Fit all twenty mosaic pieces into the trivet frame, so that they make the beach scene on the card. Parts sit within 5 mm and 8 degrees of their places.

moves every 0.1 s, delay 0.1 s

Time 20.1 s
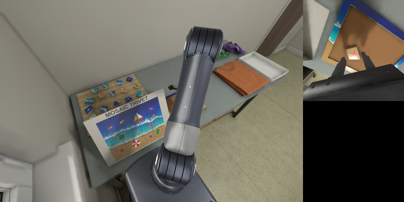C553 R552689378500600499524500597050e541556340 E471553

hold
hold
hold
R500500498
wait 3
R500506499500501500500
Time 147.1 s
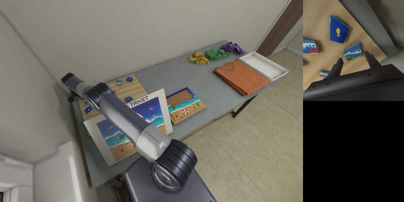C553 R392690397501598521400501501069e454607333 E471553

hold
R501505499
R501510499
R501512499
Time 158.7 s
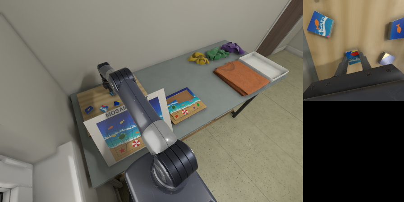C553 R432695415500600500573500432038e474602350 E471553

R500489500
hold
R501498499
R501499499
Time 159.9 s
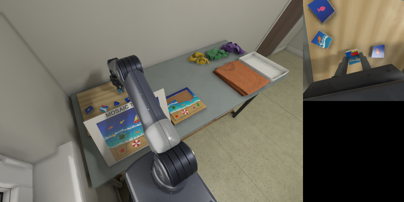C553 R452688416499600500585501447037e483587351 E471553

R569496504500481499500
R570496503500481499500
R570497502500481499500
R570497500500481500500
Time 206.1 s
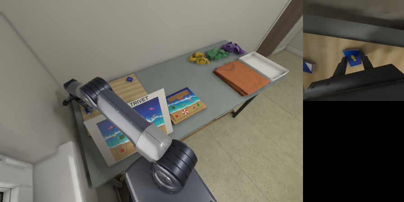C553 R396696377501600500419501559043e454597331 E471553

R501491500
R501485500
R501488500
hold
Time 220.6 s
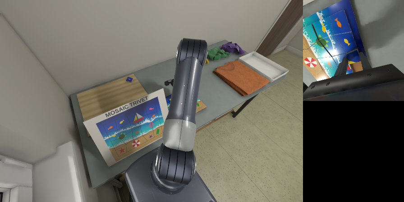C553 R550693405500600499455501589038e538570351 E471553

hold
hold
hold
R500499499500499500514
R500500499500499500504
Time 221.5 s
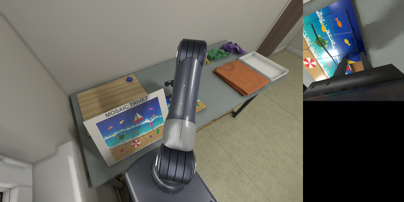C553 R550694405500600499454501589042e538571352 E471553

R500495499
R500487499
R498483500501500500509
R494484500500499500500
R484486500500496500500
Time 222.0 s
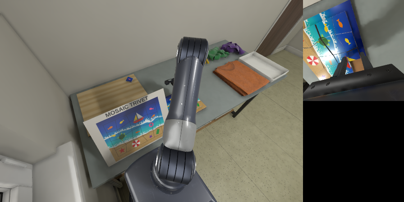C553 R549690405500600500454500589047e538568350 E471553

R469487501500492500500
R454488500500487500500
R441489499500483500500
R435491496500482500500
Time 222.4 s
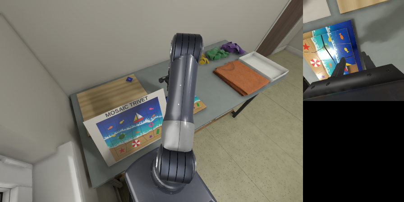C553 R536684405500600500444500583051e530564348 E471553

R432491493500482500500
R432492489500481500500
R435494486500481500500
R436496483500482501500
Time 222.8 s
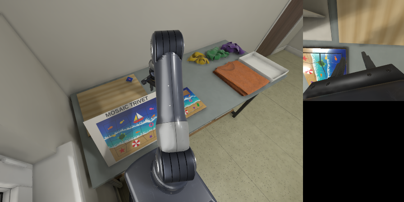C553 R507680403501600500423501564051e514560345 E471553

R437497479500482501500
R439498474500482501500
R440499471500482501500
R441501467500481500500
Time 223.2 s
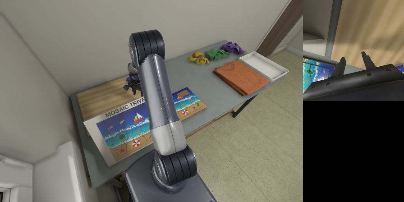C553 R480679394501600500408501540051e499559340 E471553

R444503464500481500500
R445505460500481501500
R449506458499482501500
R450507454499482501500
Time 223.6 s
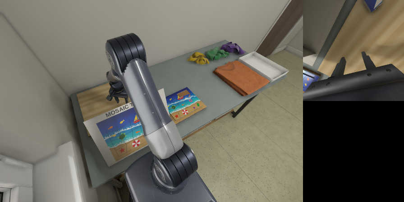C553 R454681379501600501401501512051e485558332 E471553

R454507453500482501500
R460508455500483500500
R467510460500486500500
R478511472500491501500
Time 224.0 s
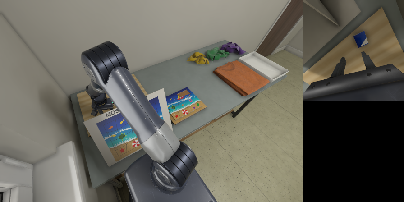C553 R433684359501600501401501484051e472560323 E471553

R489513483499494501500
R496510493
R499505498
hold
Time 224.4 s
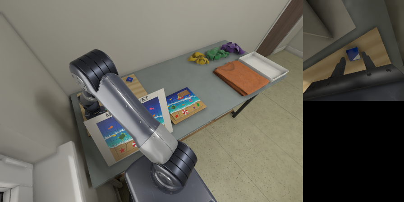C553 R427689351501600500403501475051e466563320 E471553

hold
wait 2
R502499500
R503499500
hold
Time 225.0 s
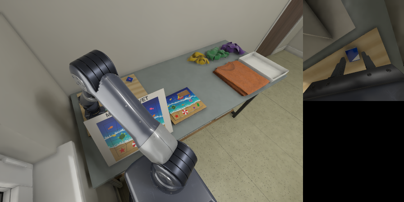C553 R427690350500600500403500475051e466563320 E471553

R502499500
hold
R501499500
R501500500
R501506501
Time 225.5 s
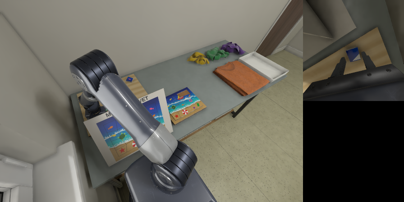C553 R427690351500600500403500475051e466563320 E471553

R501512502
R501513502
R501510500
hold
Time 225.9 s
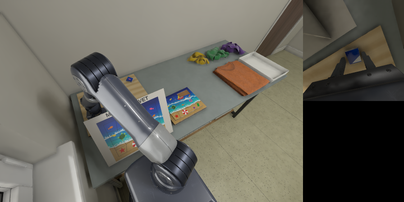C553 R427695351500600500403500475051e464566322 E471553

R501501499
R501499500500499500484
hold
hold
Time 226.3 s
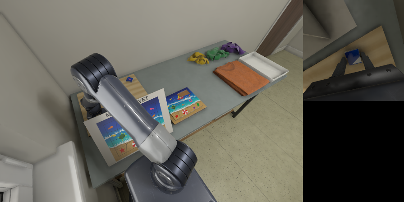C553 R427696351501600500403501474043e464567322 E471553

hold
R501498499
R501492499501500500494
R501486500
R501488500
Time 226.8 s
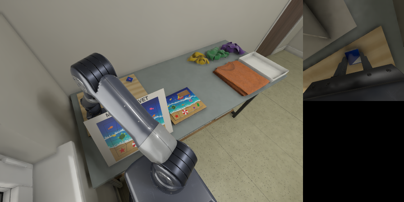C553 R427694351501600501403501474040e464566321 E471553

hold
hold
hold
R503496502500503500500
R505493507500507501500
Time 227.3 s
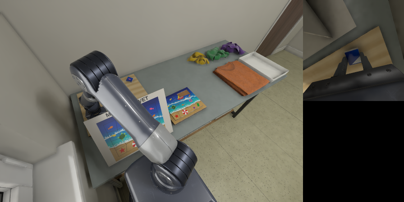C553 R427692351501600501403501474040e465564321 E471553

R511492517500516501500
R518494528500526500500
R525495537499536500500
R531496543500543500500
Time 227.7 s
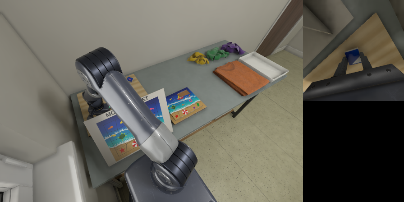C553 R431689358500600501400500498040e469563324 E471553

R535496544500546500500
R538496543500547500500
R540497539500546500500
R543497538501547500500
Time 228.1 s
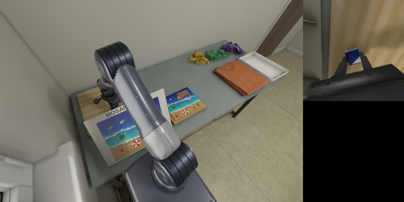C553 R445688377500600499421501561040e478565334 E471553

R545497535501547500500
R546497532500547500500
R549497529500548500500
R550498526500546499500
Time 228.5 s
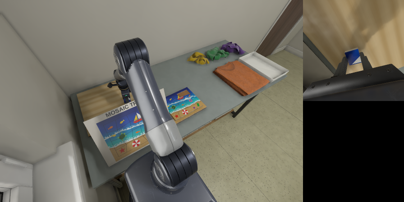C553 R465687393500600499482500598040e490566342 E471553

R552498524500546500500
R554499521500547500500
R554499517500547500500
R554499514500546500500
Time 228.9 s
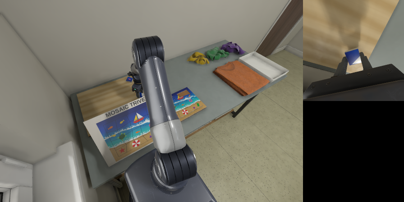C553 R487686403500600499550501586040e503567348 E471553

R555499512500546499500
R555499509500546499500
R556500507500547500500
R557500506501548500500
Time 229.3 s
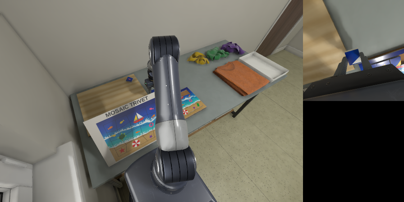C553 R511686409500600499594501533040e516567351 E471553

R557501504501547500500
R558501502500547500500
R556501500500546500500
R554501499500544499500
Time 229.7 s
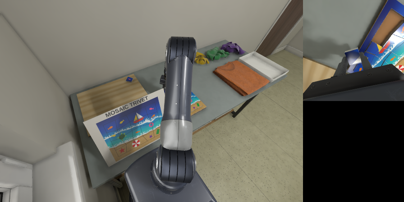C553 R536687411499600500593501462040e531569352 E471553

R547502499500539499500
R538503498500532500500
R524504499500521500500
R511506499500510500500
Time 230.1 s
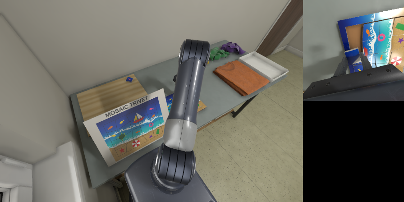C553 R557688411499600500556500417040e542572351 E471553

R504504499
hold
hold
hold
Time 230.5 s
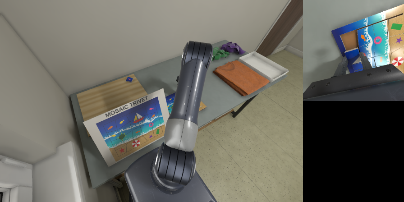C553 R560690411499600500548500412040e544573352 E471553

hold
R499499499
R498499499
hold
R499499499
hold
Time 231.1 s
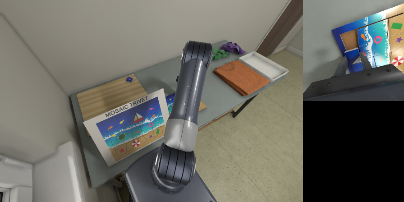C553 R559690410499600500548500412040e544573352 E471553

hold
R501502499
R501505499
R501506499500499500500
R500505499
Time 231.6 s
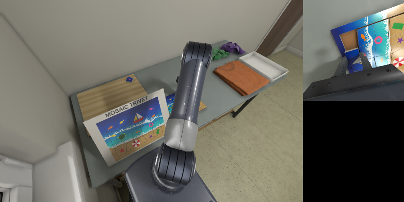C553 R559691410499600500548500412040e544574352 E471553

R499503498
R498501496
R498502496
R499503498
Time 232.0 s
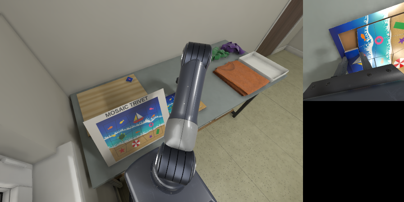C553 R559693410499600500549500413040e544574353 E471553

R500502499
hold
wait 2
R500500499500500500514
R500500499500500500504
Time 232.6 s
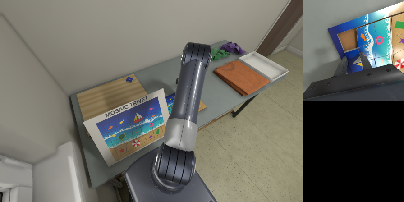C553 R559694409499600500549500413040e544575353 E471553

hold
hold
R500495500
R500488500
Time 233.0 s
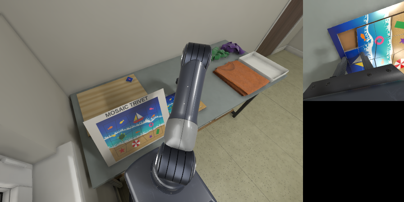C553 R559694409499600500549500413044e544575353 E471553

R498484500501500499515
R495486500501499499500
R485489505501497499500
R472493511501494498500
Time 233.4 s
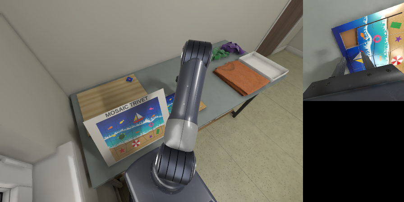C553 R558689410500600501549500413048e542571351 E471553

R458494517502490496500
R448495521504488495500
R440496524505486495500
R438497525505486495500
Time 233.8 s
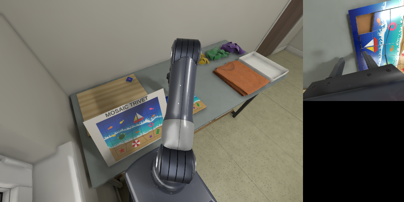C553 R541686417505600504561500420059e531571353 E471553

R440498524504486495500
R440499524505486496500
R439499524506486497500
R439499524506486497500
